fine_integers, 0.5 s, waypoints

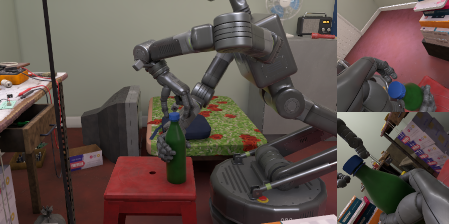R 441 383 571, -48 88 0, 88 48 2, 50, tips 17 15 125, 21 89 128, 4 71 125, -12 78 121, -27 81 110. L 451 365 677, 0 0 -100, 90 -43 0, 45, tips 15 -17 125, 24 -77 125, 6 -77 125, -10 -40 66, -21 -39 59. Camera 511 1374 996, -3 -96 -29, -100 4 0
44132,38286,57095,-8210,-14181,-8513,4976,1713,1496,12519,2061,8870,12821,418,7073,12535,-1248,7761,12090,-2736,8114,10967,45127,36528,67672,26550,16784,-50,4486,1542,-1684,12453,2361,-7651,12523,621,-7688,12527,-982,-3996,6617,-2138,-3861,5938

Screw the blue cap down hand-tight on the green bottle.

44108,38225,57133,-8199,-14117,-8405,3492,1475,3342,12292,2061,8314,12859,469,5462,11978,-1251,7703,12087,-2767,7921,11000,45334,36547,67730,26129,17423,-53,3494,1543,-2283,12453,2361,-7151,12523,621,-7188,12527,-988,-4011,6676,-2114,-3858,5943
